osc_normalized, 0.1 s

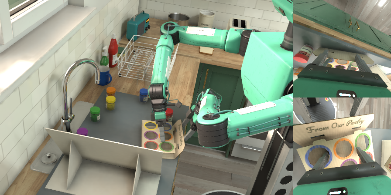R 508 -72 57, -12 39 -91, 26 90 35, 94. L 411 -54 88, 41 -9 -91, 20 98 0, 90. Base. Camera 935 1098 1071, -23 -81 -55, -97 21 9

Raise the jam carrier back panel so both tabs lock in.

[0.000, 0.000, 0.000, 0.000, 0.000, 0.000, -0.71, 0.033, -0.009, 0.008, -0.017, -0.098, 0.008, -0.64, 0.000, 0.000, 0.000]
